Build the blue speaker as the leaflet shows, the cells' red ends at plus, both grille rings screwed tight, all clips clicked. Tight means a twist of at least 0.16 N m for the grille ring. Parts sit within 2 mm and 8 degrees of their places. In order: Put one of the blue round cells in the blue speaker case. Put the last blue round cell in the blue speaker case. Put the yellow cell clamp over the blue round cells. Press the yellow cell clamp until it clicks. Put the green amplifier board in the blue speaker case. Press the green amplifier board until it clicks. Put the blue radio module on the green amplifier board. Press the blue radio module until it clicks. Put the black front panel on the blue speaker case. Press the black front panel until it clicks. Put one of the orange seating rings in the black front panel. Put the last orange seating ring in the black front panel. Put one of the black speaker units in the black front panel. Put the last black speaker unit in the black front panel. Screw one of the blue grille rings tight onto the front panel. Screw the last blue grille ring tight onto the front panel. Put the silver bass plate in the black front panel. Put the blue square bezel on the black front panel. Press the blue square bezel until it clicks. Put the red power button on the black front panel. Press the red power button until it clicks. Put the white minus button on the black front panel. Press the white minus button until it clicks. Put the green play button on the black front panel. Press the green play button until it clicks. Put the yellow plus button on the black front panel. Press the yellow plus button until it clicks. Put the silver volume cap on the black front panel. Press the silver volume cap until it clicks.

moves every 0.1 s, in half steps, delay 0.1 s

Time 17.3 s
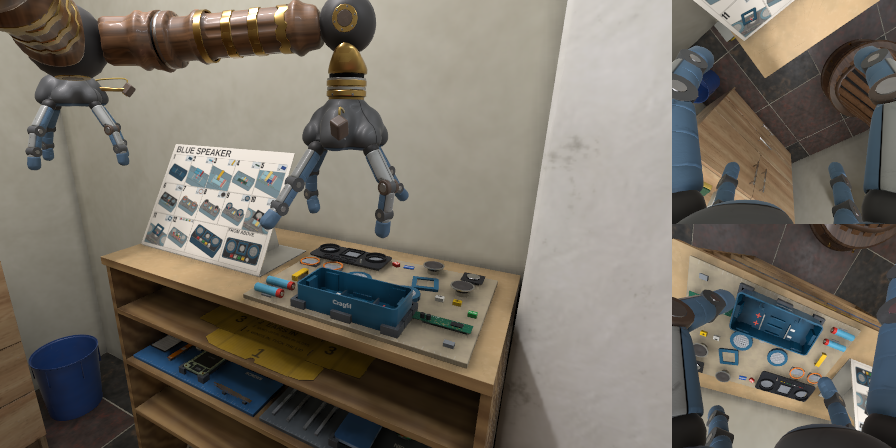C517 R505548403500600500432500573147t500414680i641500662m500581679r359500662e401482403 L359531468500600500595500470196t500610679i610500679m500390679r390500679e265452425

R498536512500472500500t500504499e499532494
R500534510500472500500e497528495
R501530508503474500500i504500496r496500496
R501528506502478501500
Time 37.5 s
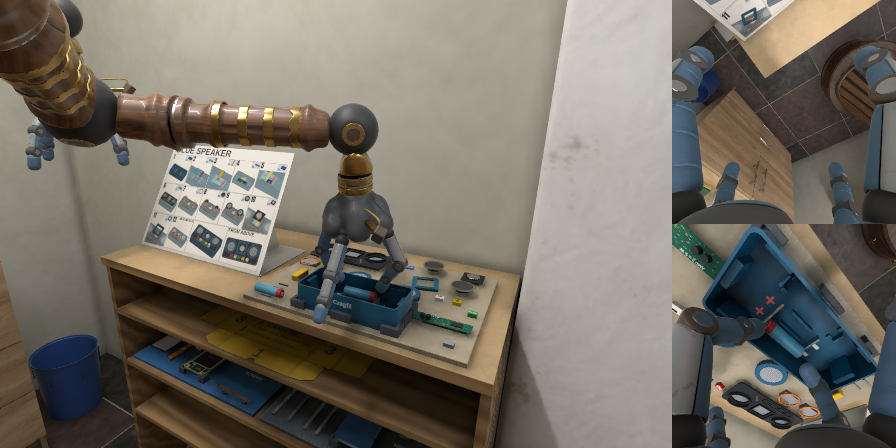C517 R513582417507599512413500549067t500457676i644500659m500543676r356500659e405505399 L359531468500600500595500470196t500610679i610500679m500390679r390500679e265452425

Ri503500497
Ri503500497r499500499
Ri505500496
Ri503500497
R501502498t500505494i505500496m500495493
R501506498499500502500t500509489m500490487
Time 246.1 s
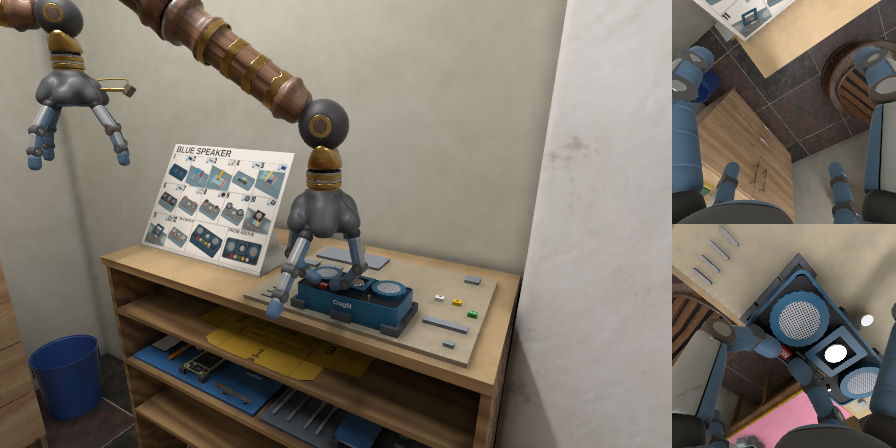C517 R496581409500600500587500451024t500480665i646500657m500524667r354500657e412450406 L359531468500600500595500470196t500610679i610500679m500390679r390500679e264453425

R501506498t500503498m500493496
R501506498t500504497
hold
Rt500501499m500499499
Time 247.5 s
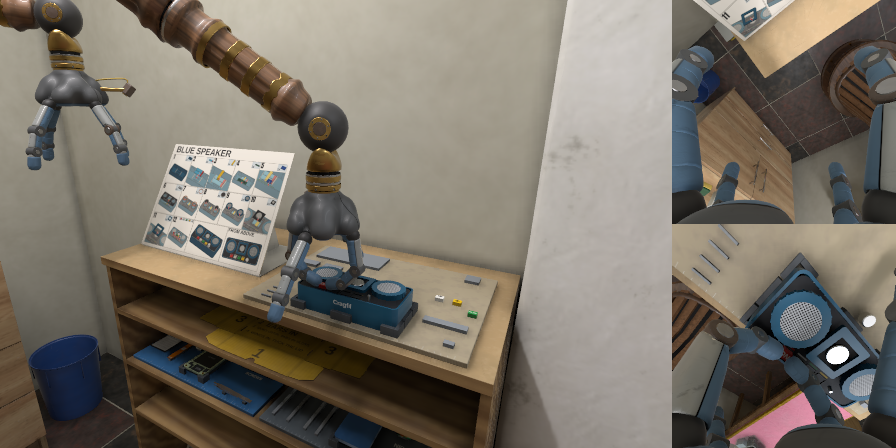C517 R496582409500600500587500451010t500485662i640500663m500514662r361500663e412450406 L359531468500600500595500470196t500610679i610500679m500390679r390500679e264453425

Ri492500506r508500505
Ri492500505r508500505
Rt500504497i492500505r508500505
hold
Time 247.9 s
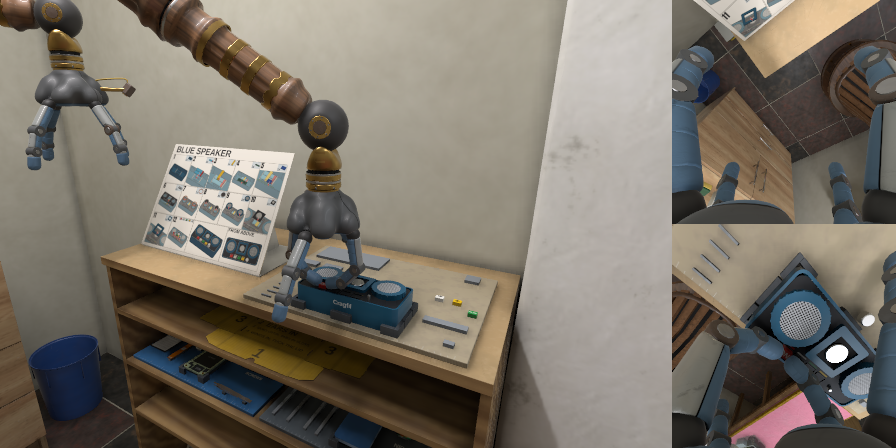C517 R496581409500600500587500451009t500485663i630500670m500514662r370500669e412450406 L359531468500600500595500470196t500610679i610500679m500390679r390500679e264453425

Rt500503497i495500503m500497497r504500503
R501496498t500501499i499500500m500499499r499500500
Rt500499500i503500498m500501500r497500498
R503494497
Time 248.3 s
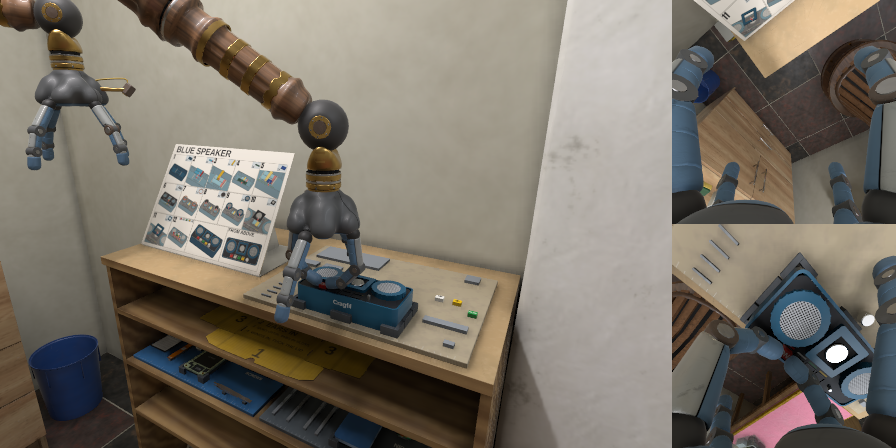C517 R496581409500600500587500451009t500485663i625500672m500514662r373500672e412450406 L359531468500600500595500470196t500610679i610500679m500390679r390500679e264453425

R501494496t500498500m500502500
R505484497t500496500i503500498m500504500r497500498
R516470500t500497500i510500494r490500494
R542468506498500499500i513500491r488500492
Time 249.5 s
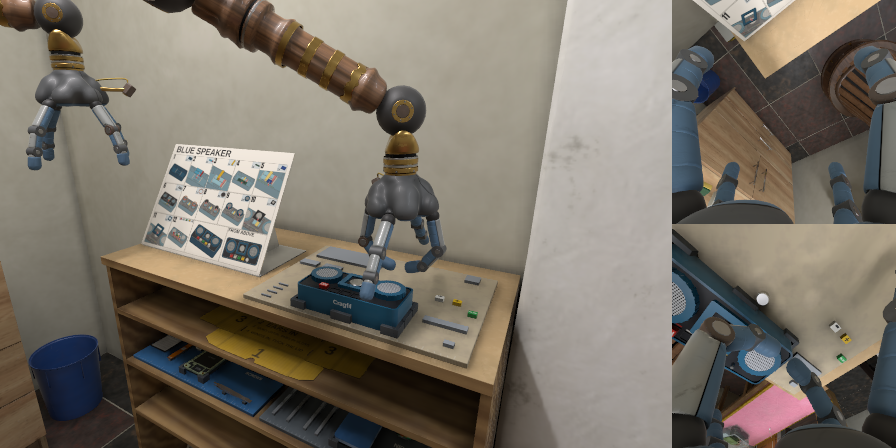C517 R537577415505600496587494451018t500481663i646500658m500518662r355500658e444458413 L359531468500600500595500470196t500610679i610500679m500390679r390500679e264453425

R583536522500500497500
R558542514
R528542507
R507526504
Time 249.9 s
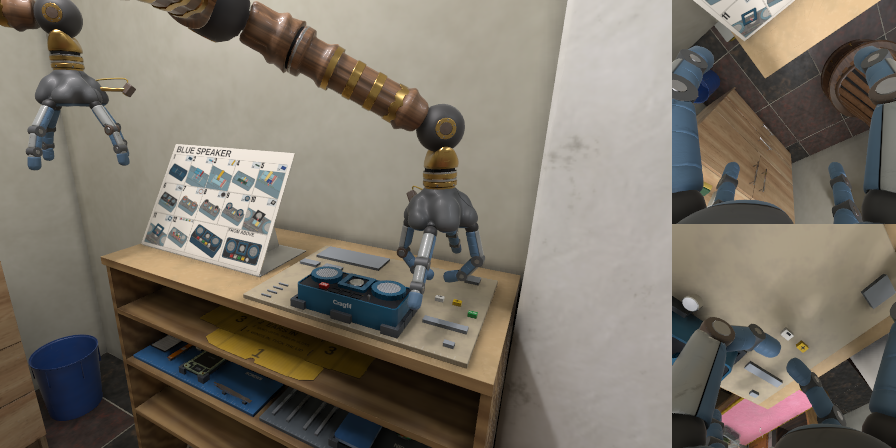C517 R553585419506600495587492451018t500481663i646500657m500518662r355500657e456468413 L360531468500600500595500470196t500610679i610500679m500390679r390500679e264453425

R498508499
hold
R500500497501500498500
hold
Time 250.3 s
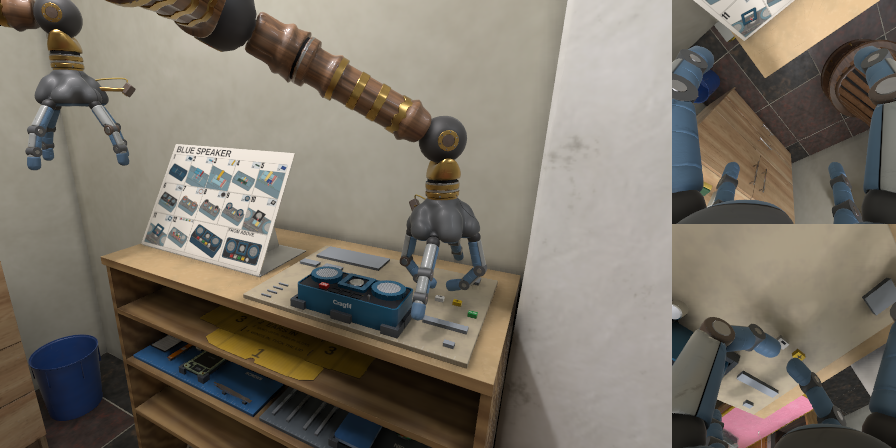C517 R553587419507600496587492451018t500481663i646500657m500518662r355500657e456468413 L359531468500600500595500470196t500610679i610500679m500390679r390500679e264453425

hold
R500512497
R498526496500498500500
R500528497
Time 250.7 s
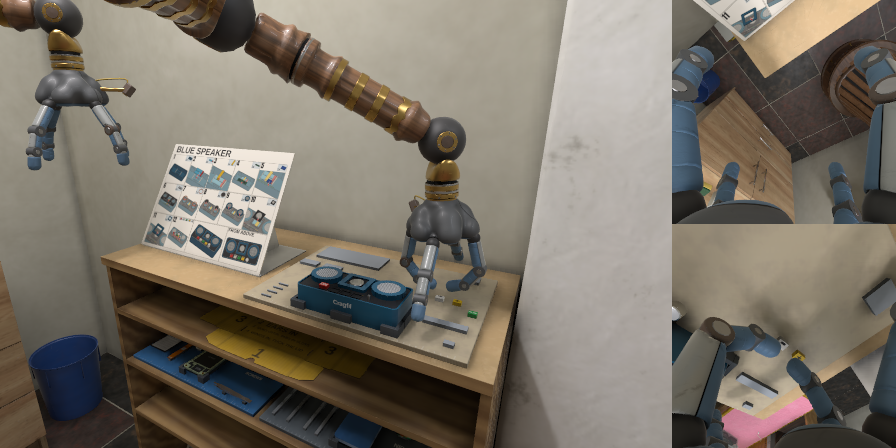C517 R553589419508600496587491451018t500481663i646500657m500518662r355500657e456470413 L359531468500600500595500470196t500610679i610500679m500390679r390500679e264453425

R501520498
R501512496
hold
Rm500501501
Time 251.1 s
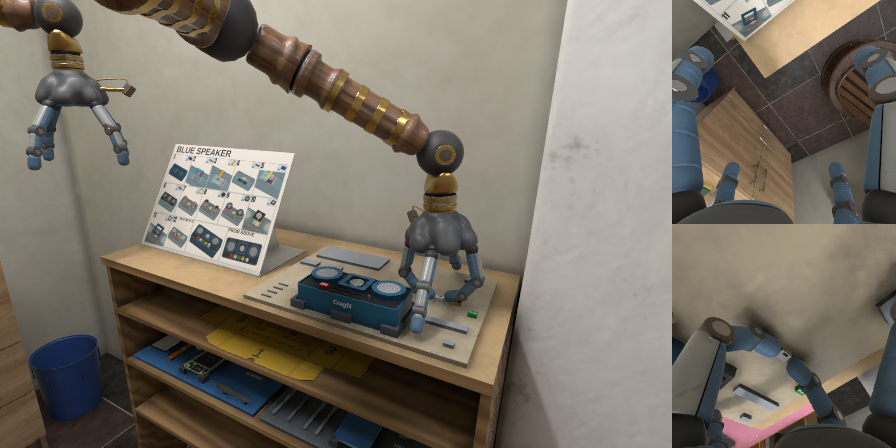C517 R553593419508600496587491452017t500481663i646500657m500518662r355500657e457472413 L359531468500600500595500470196t500610679i610500679m500390679r390500679e264453425

Rm500501502
hold
Rt500502500m500500502
Rt500506500m500496501
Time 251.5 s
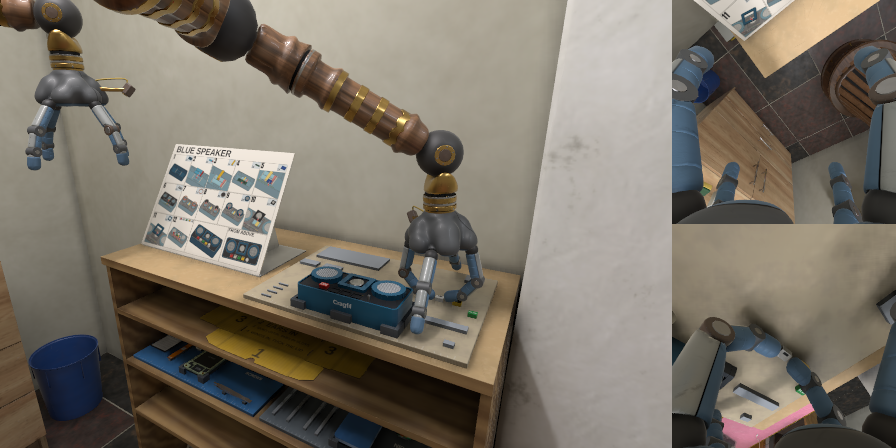C517 R553593419508600496587491452017t500481663i646500657m500518662r355500657e457472413 L359531468500600500595500470196t500610679i610500679m500390679r390500679e264453425

hold
Rt500506499m500496500
Rt500502498i499500501m500498499r500500501
Rt500503496i494500505m500495496r504500504
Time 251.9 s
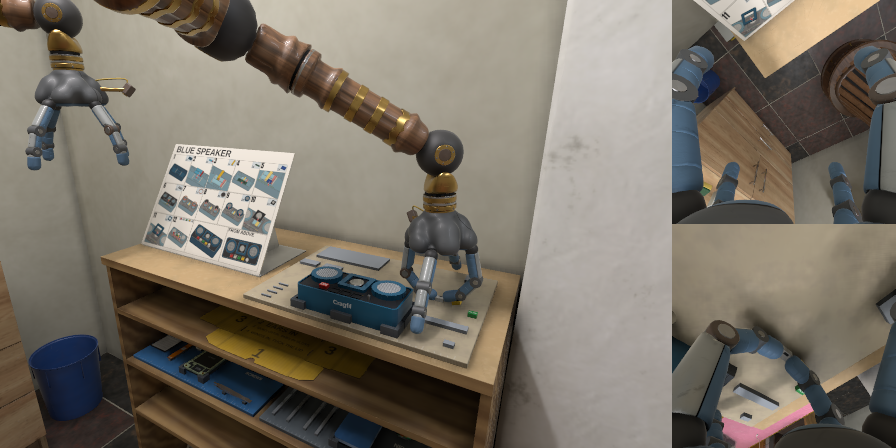C517 R553593419508600496587491452010t500486664i646500657m500515663r355500657e457472413 L359531468500600500595500470196t500610679i610500679m500390679r390500679e264453425

R501502498i493500506r508500506
R501490498i492500506r508500506
R500476497i492500506m500496498r508500506
R492454494t500503498i492500506m500496497r508500506
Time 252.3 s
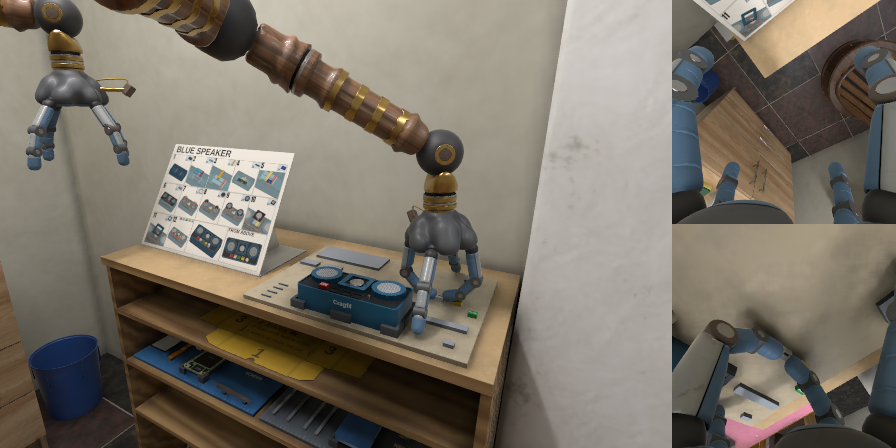C517 R553592419508600496587491452010t500486662i638500664m500515662r362500664e456471413 L359531468500600500595500470196t500610679i610500679m500390679r390500679e264453425

R482434488i492500505r508500505
R455436479i492500505r508500505
R429452470i492500505r508500505
R411472466i492500505r506500504
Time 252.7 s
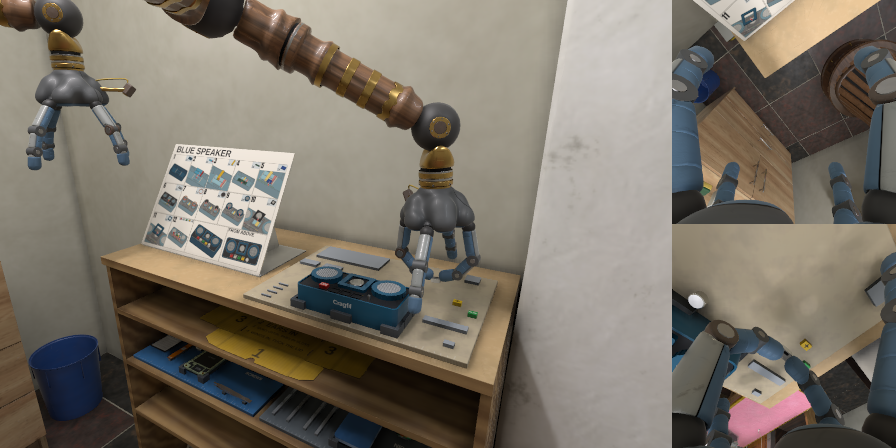C517 R545579416508600496587491452009t500486663i629500670m500515662r371500670e445459413 L359531468500600500595500470196t500610679i610500679m500390679r390500679e264453425

R400488467i493500504r506500504
R395496473
R394500478
R396506482499502502500
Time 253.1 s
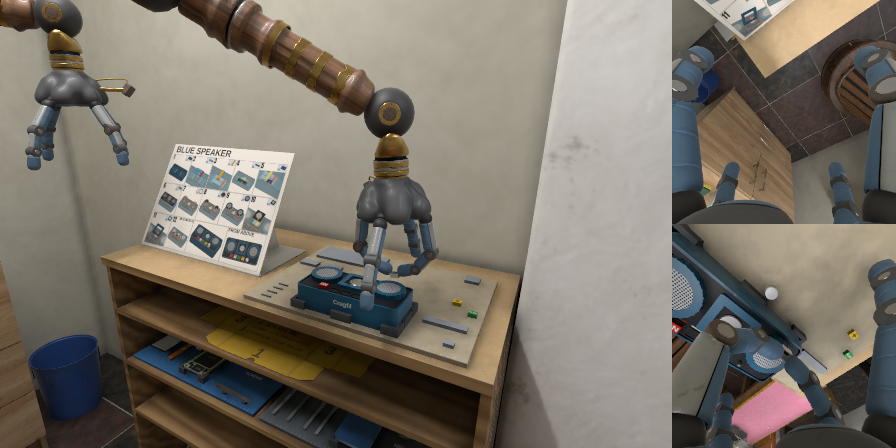C517 R523576410508600497587491452009t500486663i621500674m500515662r378500674e424453410 L359531468500600500595500470196t500610679i610500679m500390679r390500679e264453425

R402510484
R423510486
R451510491
R478508495
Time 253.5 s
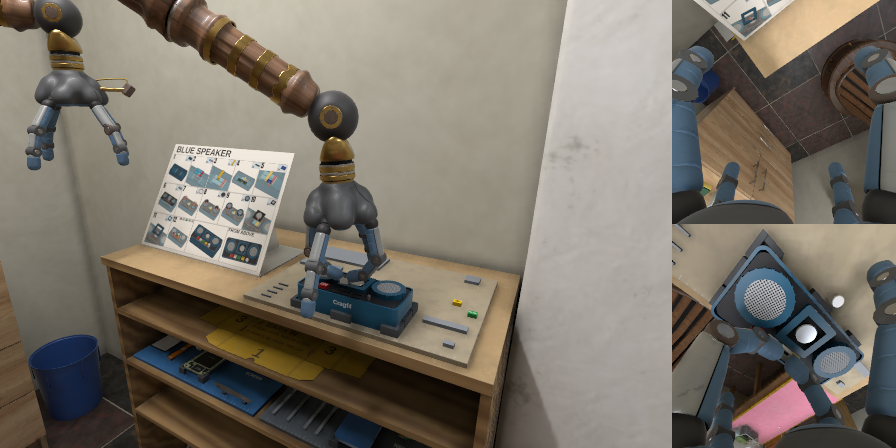C517 R503578407508600496587491451009t500486663i621500675m500515662r378500675e410451405 L359531468500600500595500470196t500610679i610500679m500390679r390500679e265453425

hold
hold
hold
R498504496500496500500
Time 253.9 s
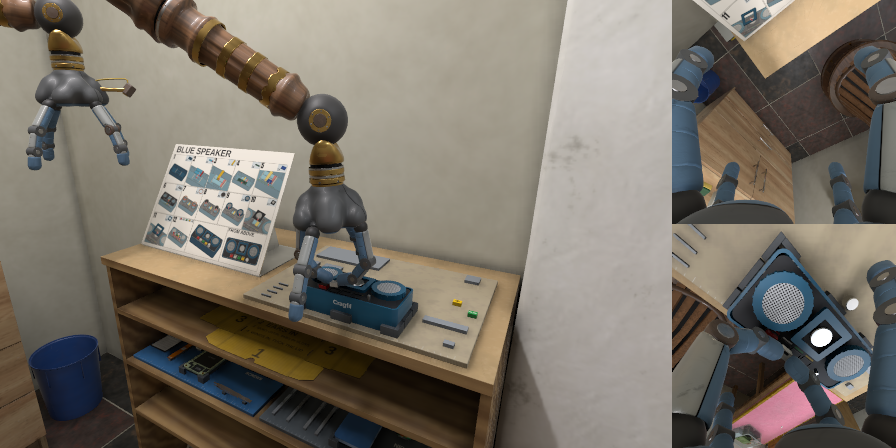C517 R501579407508600496587491451009t500486663i621500675m500515662r378500675e409451405 L359531468500600500595500470196t500610679i610500679m500390679r390500679e265453425

R498510496500492500500
R498508496
hold
R503500497
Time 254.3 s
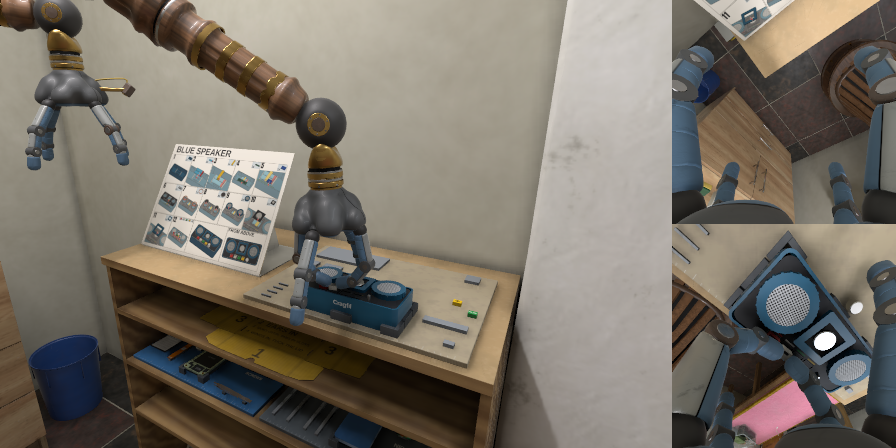C517 R501581406508600496589491455009t500486663i621500675m500515662r378500675e409453405 L359531468500600500595500470196t500610679i610500679m500390679r390500679e264453425

hold
Rt500502499
R501498498t500501500m500499499
R501496498t500499500m500501500
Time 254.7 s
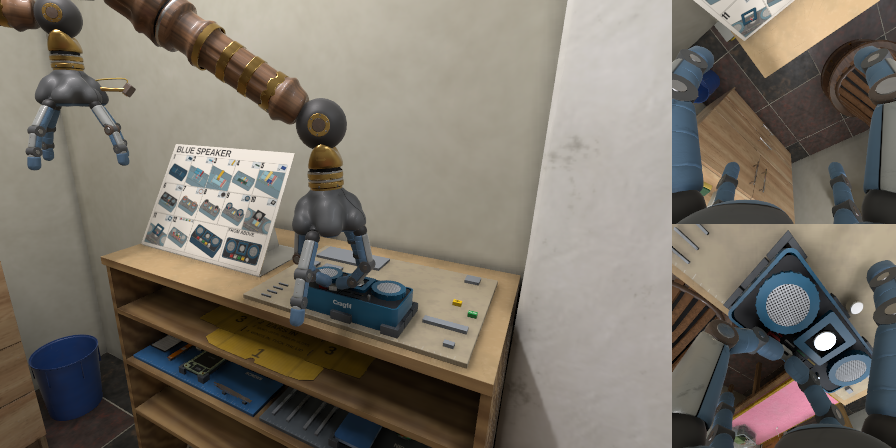C517 R501581406508600496589491454010t500485663i621500675m500515662r378500675e409453405 L359531468500600500595500470196t500610679i610500679m500390679r390500679e264453425

Rt500498500m500502500
R501496496
R501496496t500498500i511500494r489500493
R501494498i516500490m500501501r484500490
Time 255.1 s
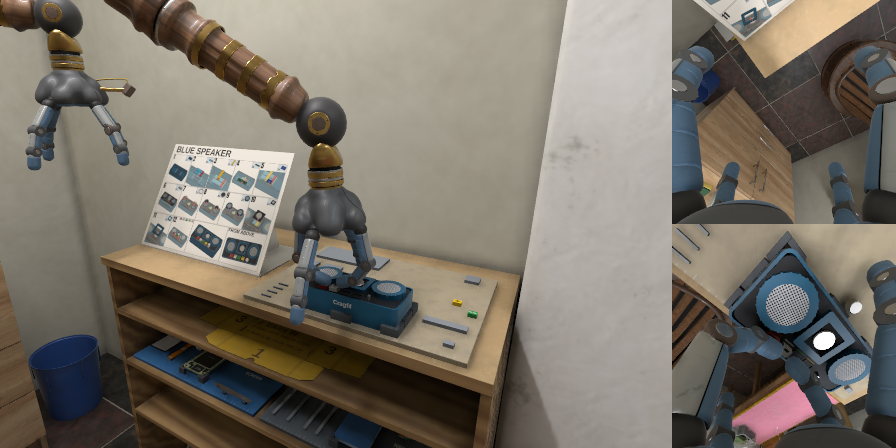C517 R501580406508600496589491454013t500484663i621500675m500516662r378500675e409452405 L359531468500600500595500470196t500610679i610500679m500390679r390500679e264453425

R501496498i516500489r484500489
Ri514500490r486500490
Ri510500492r490500492
Ri507500495
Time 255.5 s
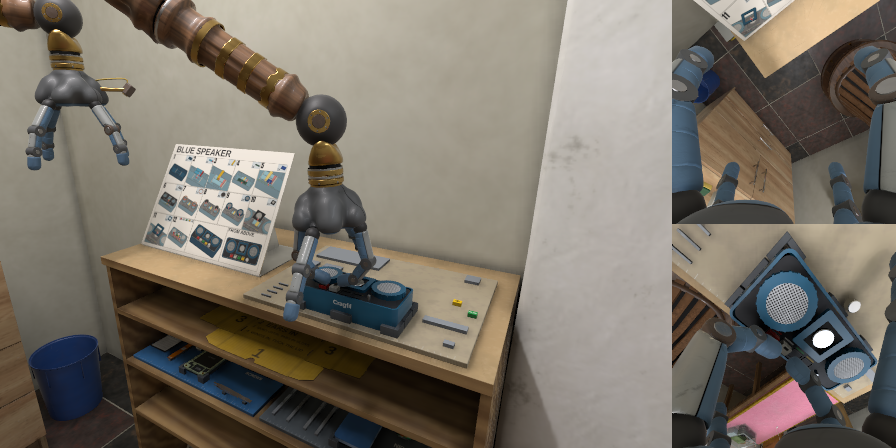C517 R501579407508600496589491454014t500483663i639500663m500517663r361500663e409452405 L359531468500600500595500470196t500610679i610500679m500390679r390500679e264453425

R501500496502500501500t500503500m500497500r497500498
R503500497505504509500t500505500i503500497m500495500
R504504498509506515500t500505500m500495500
R505512497507504511500t500505500m500495500
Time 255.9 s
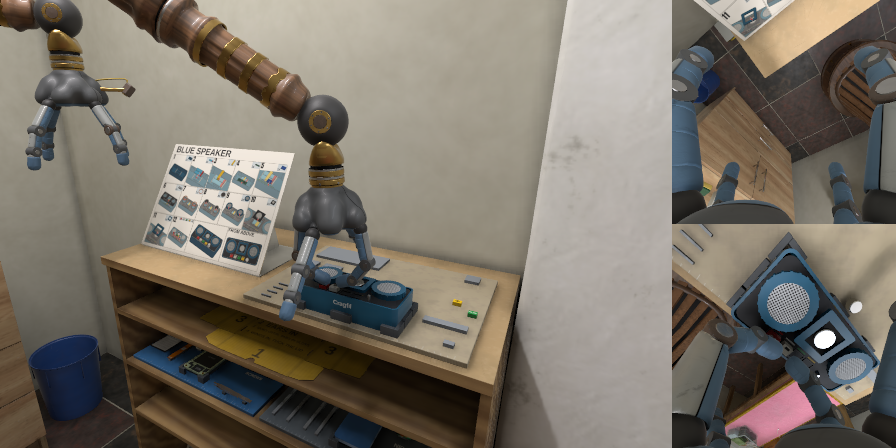C517 R501579407503600498588496452008t500486663i645500658m500514663r355500658e414450407 L359531468500600500595500470196t500610679i610500679m500390679r390500679e264453425

R504518495t500505500m500495500
R500520497t500505500m500495500
R500526497t500504501m500496501
R500534497t500504497i497500503m500491494r503500503
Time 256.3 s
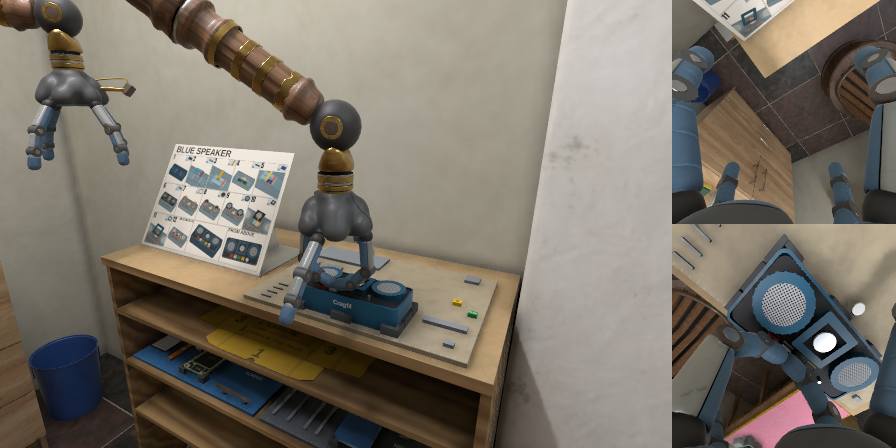C517 R501582407501600501587500451000t500493661i646500657m500508661r354500657e416452408 L359531468500600500595500470196t500610679i610500679m500390679r390500679e264453425

R500540497t500510492i493500506m500482486r506500505
R500540497t500514488m500476479r508500506
R500534497499500502500t500514491i492500506m500477482r508500506
R501534496i492500506m500477483r508500506
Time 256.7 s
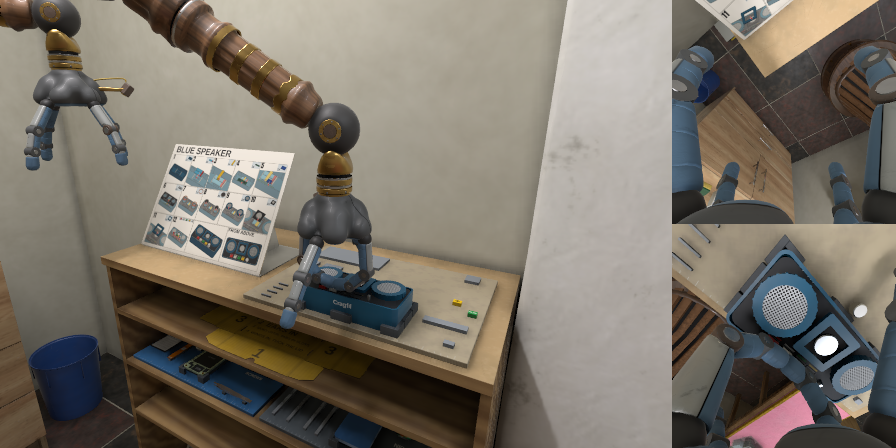C517 R501583407501600501587500451000t500494656i640500663m500507657r361500663e417453408 L359531468500600500595500470196t500610679i610500679m500390679r390500679e265453426

Ri492500506r508500505
Ri492500505r508500505
R501532496t500513492i493500505r507500505
R501522496t500510495i499500501m500482488r501500501
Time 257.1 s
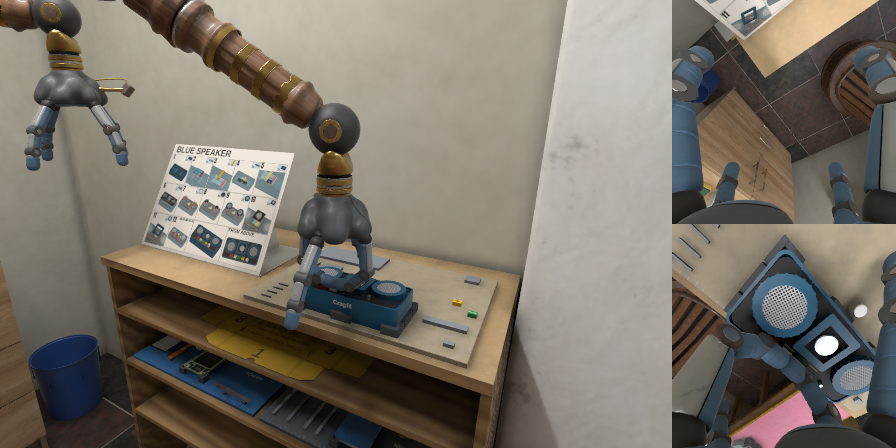C517 R501583407501600501587500451000t500494656i630500670m500507657r370500669e417453408 L359531468500600500595500470196t500610679i610500679m500390679r390500679e265453426

R501508496t500500501i509500494m500495498r491500494
R501498496t500492505i512500491m500507504r485500489e498492499
R501490496t500490506i511500491m500510506r486500490e501486498
R499490494505500509500i510500491m500509505r490500492
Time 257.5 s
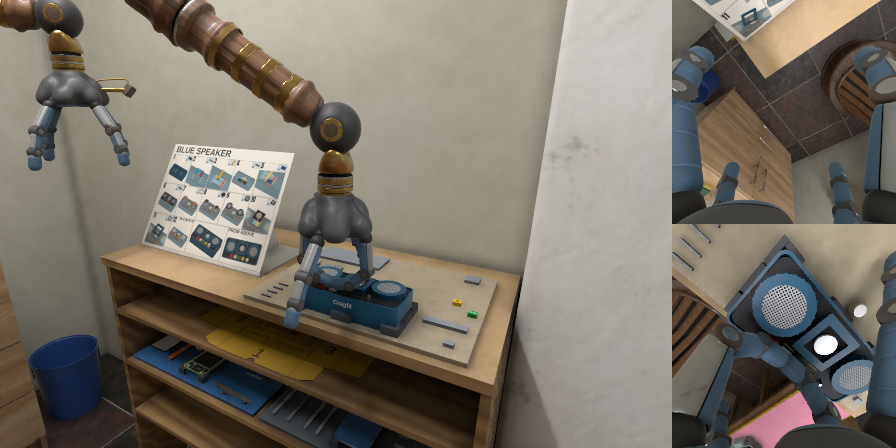C517 R501582407500600500587500451000t500490659i638500665m500509659r361500663e417451408 L360531468500600500595500470196t500610679i610500679m500390679r390500679e265453426

R501496493510500519500t500495503i507500494
R504502495510500516500m500502501
R504504498507500511500
Rt500500499
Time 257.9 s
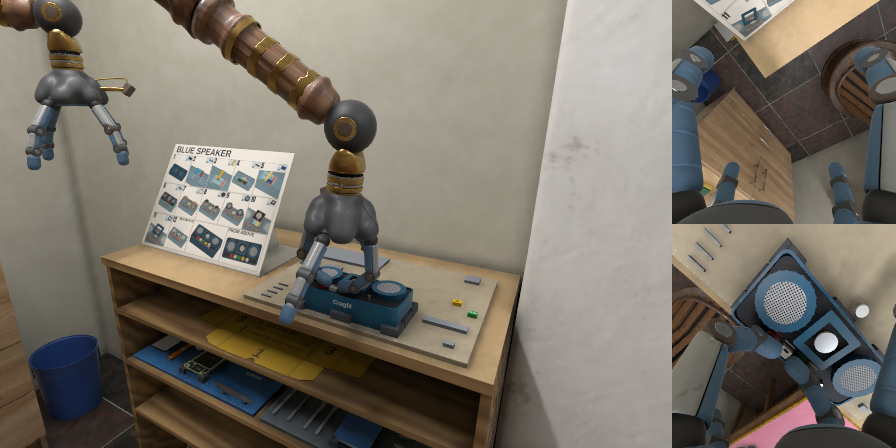C517 R501581406491599506587511452013t500483663i646500657m500516663r354500658e425448409 L359531468500600500595500470196t500610679i610500679m500390679r390500679e264453425

hold
R500500497502500501500
hold
Rt500500501
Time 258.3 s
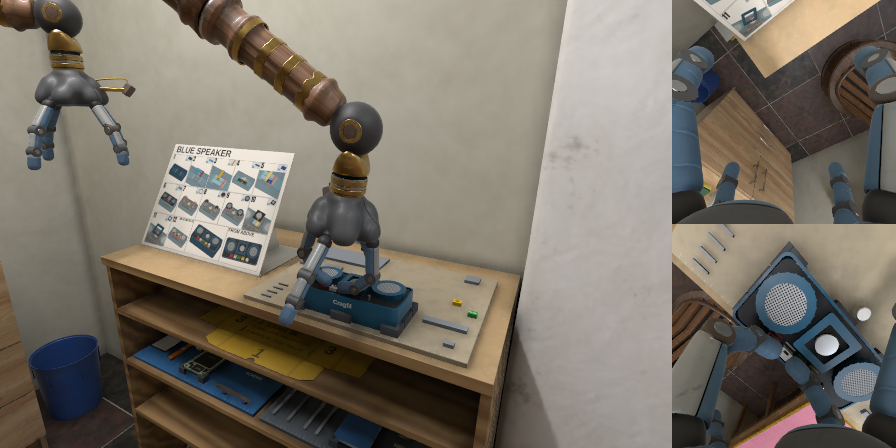C517 R501581407488599507587514452013t500483662i646500657m500516663r354500657e428448410 L359531468500600500595500470196t500610679i610500679m500390679r390500679e264453425

Rt500501501m500498500
Rt500505500m500495500
Rt500505500
Rt500505500m500499500
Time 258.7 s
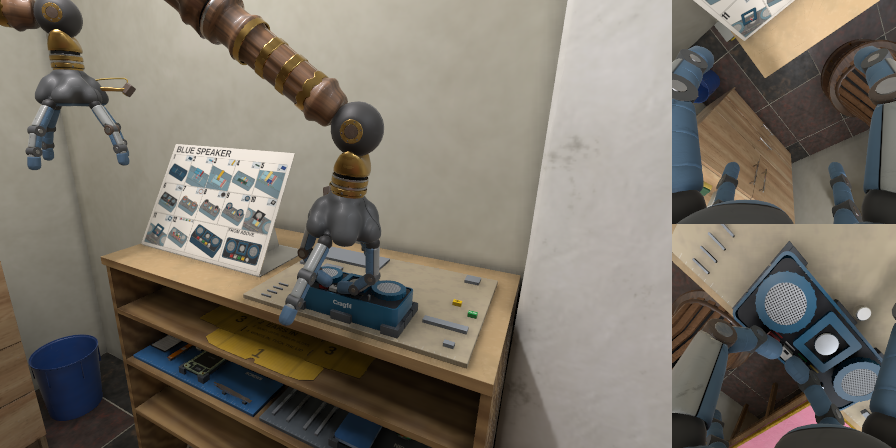C517 R501581407488599507587514452010t500485663i646500657m500514664r354500657e428448410 L359531468500600500595500470196t500610679i610500679m500390679r390500679e264453425

Rt500502498i499500501m500496497r501500501
R503504497t500503496i493500506m500493494r506500506
Rr508500506
R501500498i492500506m500494495r508500506
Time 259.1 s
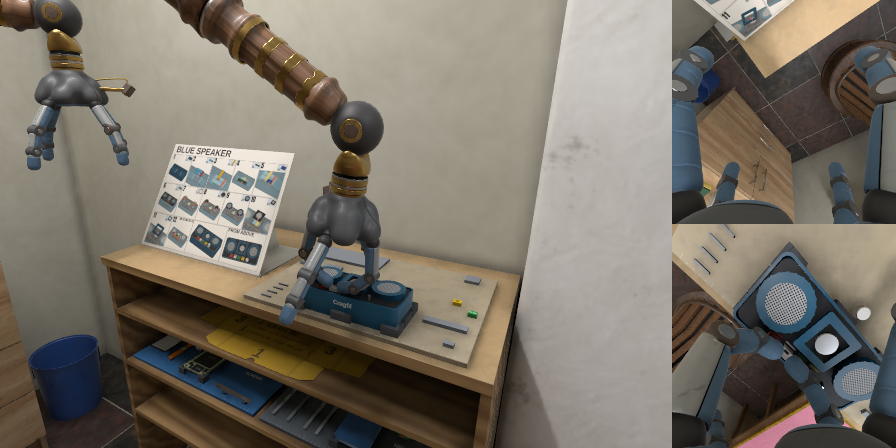C517 R501581407488599507587514452010t500485664i645500659m500514664r355500659e428448410 L359531468500600500595500470196t500610679i610500679m500390679r390500679e264453425

R501496498i492500506m500494496r508500506
Ri492500506r508500505
Ri492500505r508500505
Ri492500505r508500505
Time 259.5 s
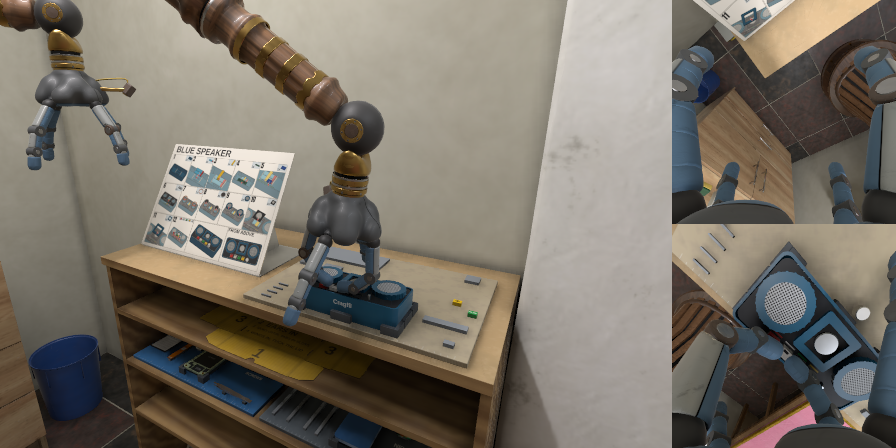C517 R501581407488599507587514452010t500485663i633500667m500514663r368500668e428448410 L359531468500600500595500470196t500610679i610500679m500390679r390500679e264453425

Ri492500505r507500504
Rt500503498i493500504m500495497r505500503
R501496496t500501499i499500500m500498499r499500500
R501494496t500499500i505500497m500501500r496500497
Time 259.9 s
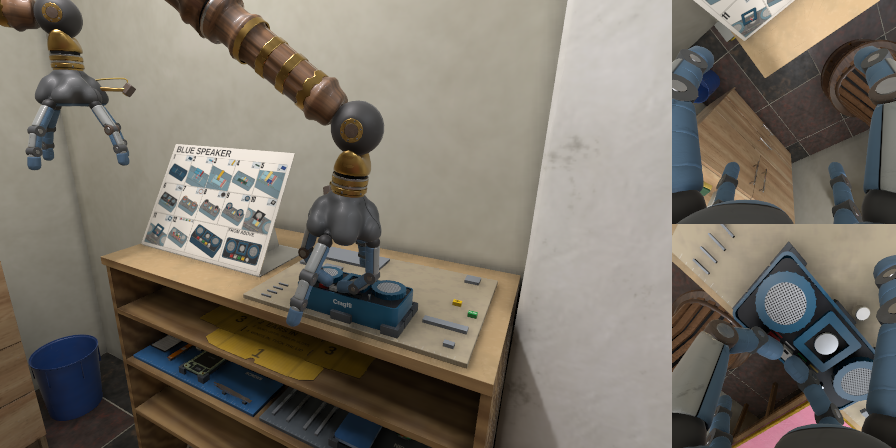C517 R501581407488599507587514452010t500485663i624500673m500514663r375500672e428448410 L359531468500600500595500470196t500610679i610500679m500390679r390500679e264453425

Rm500502500
R501496498t500495501i508500495m500505500r494500496
R507486498t500497500i511500493r490500494
R517476498500502500500i512500491r490500494
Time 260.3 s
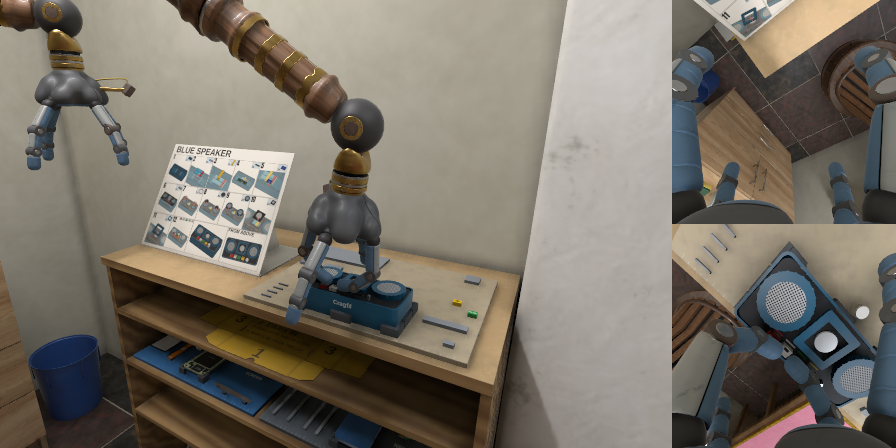C517 R501580407488599507587514452012t500483663i630500669m500516663r371500669e427447410 L359531468500600500595500470196t500610679i610500679m500390679r390500679e264453425

R545480496498506499500i510500492r490500493
R576492495498510496500i505500495r492500493
R596504494497514495500i503500497r494500495
R606510494497514495500
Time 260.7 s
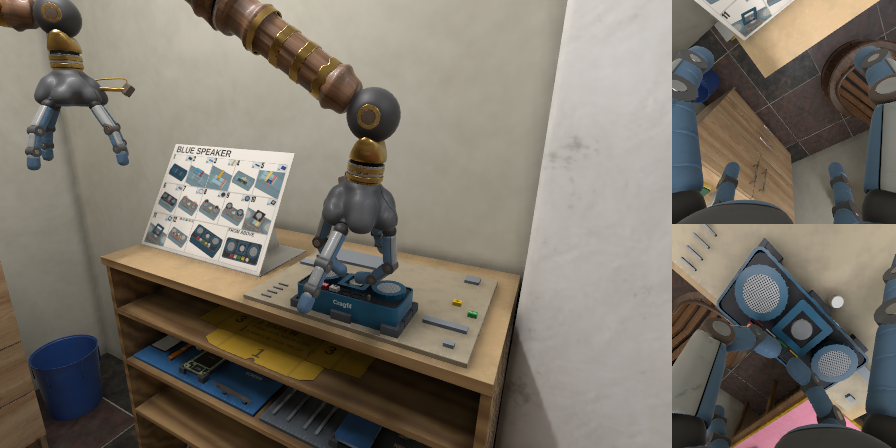C517 R513577406490599507584512447017t500482663i639500664m500518663r357500660e437449411 L359531468500600500595500470196t500610679i610500679m500390679r390500679e264453425

R609512494497514495500i503500497r498500498
R607512493495514493500i505500496
R606510494496514492500
R604512493498514493500
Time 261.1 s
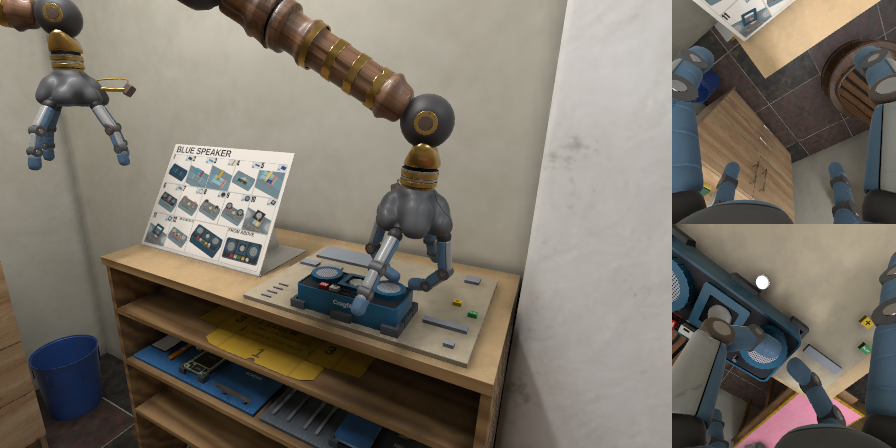C517 R535579405494600504579507439017t500482663i637500665m500518663r355500658e450455413 L359531468500600500595500470196t500610679i610500679m500390679r390500679e264453425

R604516493497514495500i505500496
R600518495497514495500i505500496
R573524496499510494500
R542530496499506494500
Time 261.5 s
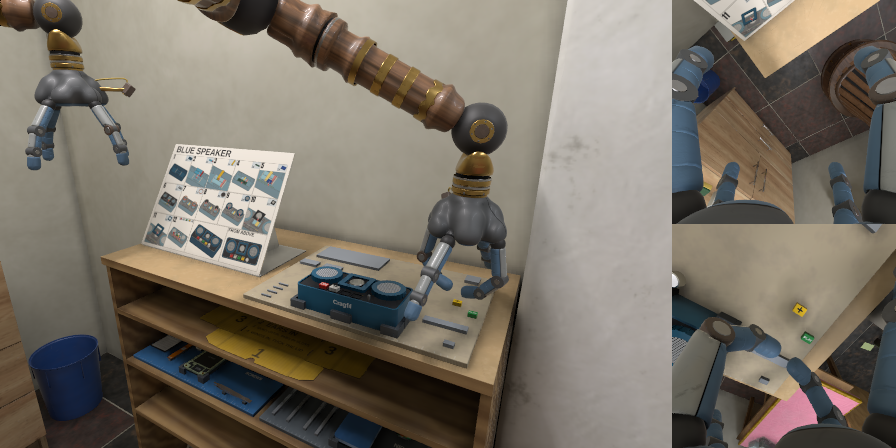C517 R560583404498600500571501429017t500482663i645500659m500518663r355500657e470466411 L359531468500600500595500470196t500610679i610500679m500390679r390500679e264453425

R518522497500502497500i502500498
hold
hold
R498498499
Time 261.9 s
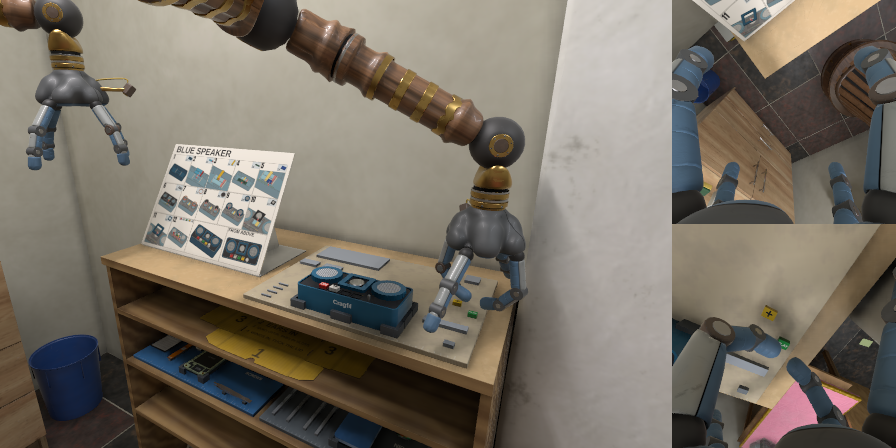C517 R564587404500600500570500428017t500482663i644500659m500518663r355500657e472468411 L359531468500600500595500470196t500610679i610500679m500390679r390500679e264453425

hold
hold
R501508498500488500500
R500516497500476500500
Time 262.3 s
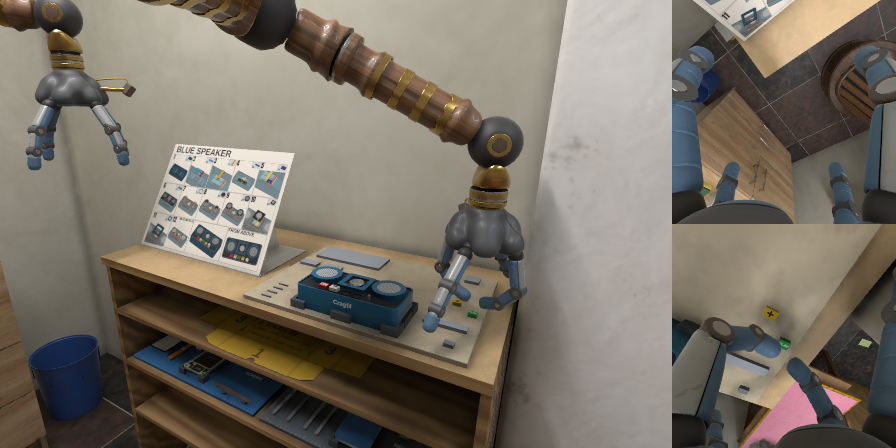C517 R564588404500600500572500431017t500482663i644500659m500518663r355500657e472469411 L359531468500600500595500470196t500610679i610500679m500390679r390500679e264453425

R500518497501476498500
R500516497501480498500
R500516497500488500500
R501514496
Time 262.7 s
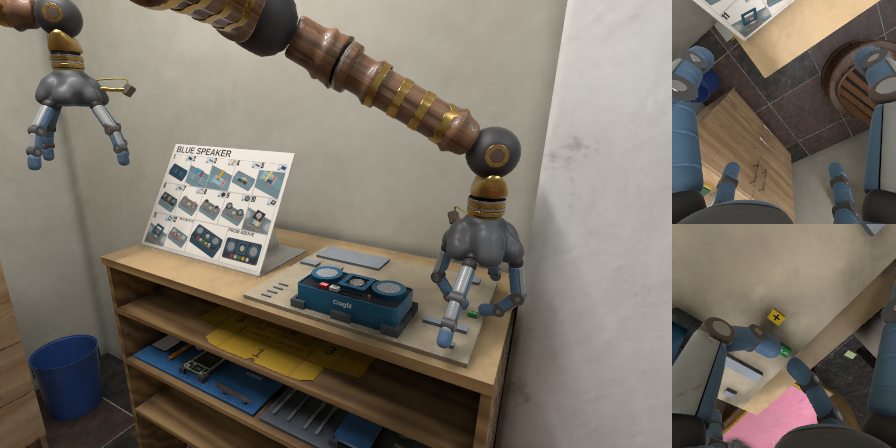C517 R564591404500600500582500442017t500482663i644500659m500518663r355500657e472470411 L359531468500600500595500470196t500610679i610500679m500390679r390500679e264453425

R501508496500498500500
hold
hold
hold
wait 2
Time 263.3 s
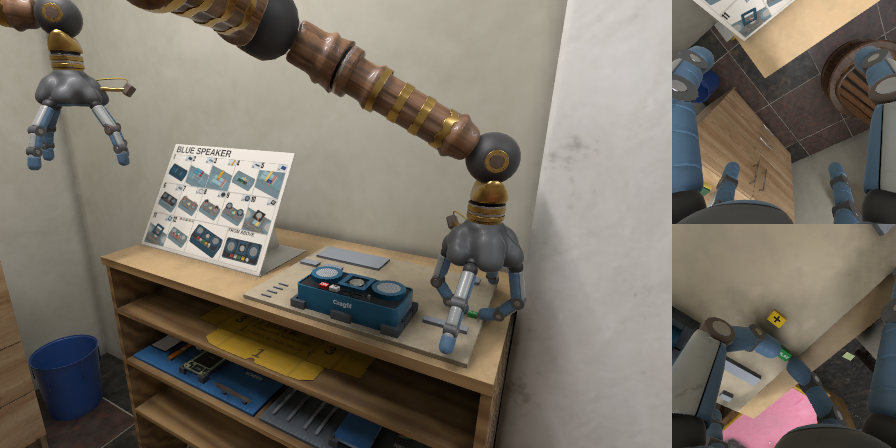C517 R564593404500600500583500444017t500482663i644500659m500518663r355500657e473472411 L359531468500600500595500470196t500610679i610500679m500390679r390500679e264453425

R498498499
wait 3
Rt500505500i502500498m500495500
R501500498
Rt500505500m500495500
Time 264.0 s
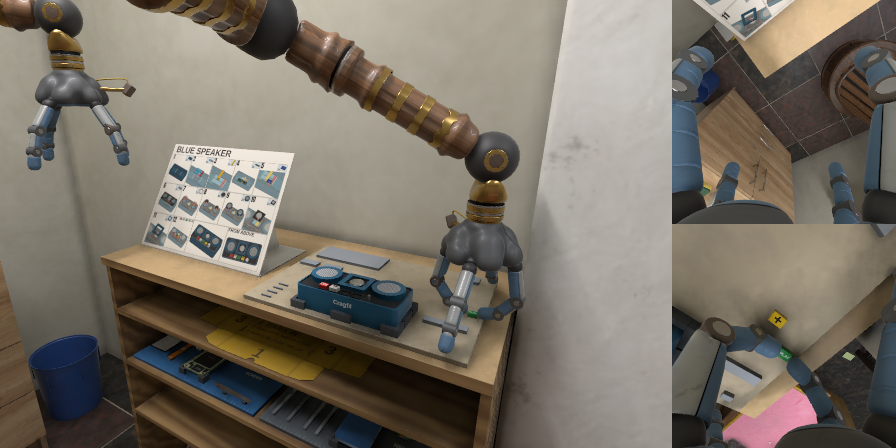C517 R564593404500600500583500444013t500484663i644500660m500516663r355500657e473472411 L359531468500600500595500470196t500610679i610500679m500390679r390500679e264453425

Rt500501499m500498498
Rt500502497i501500499m500495496r502500502
Rt500503497i497500503m500494495r505500504
R500494497i494500505m500495497r507500506
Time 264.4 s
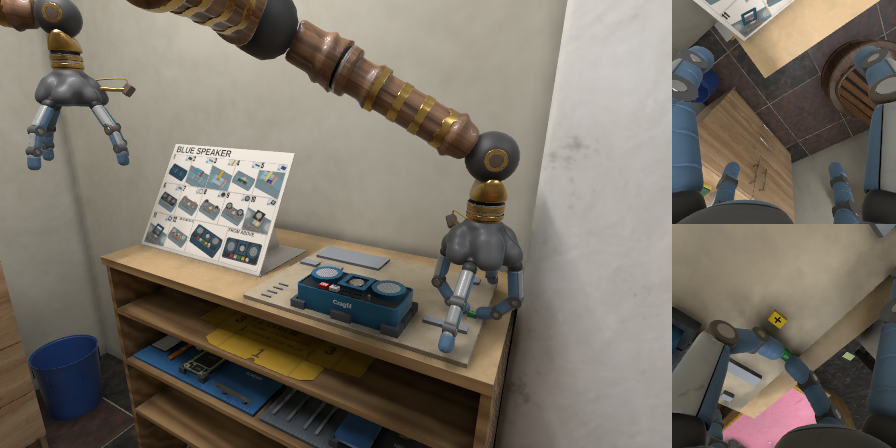C517 R564593404500600500583500444010t500486663i643500660m500515663r355500658e473472411 L359531468500600500595500470196t500610679i610500679m500390679r390500679e264453425

R500480497i493500505r508500506
R488460498i494500505r508500506
R472440500i495500504r508500506
R445438504500498500500i493500504r508500505
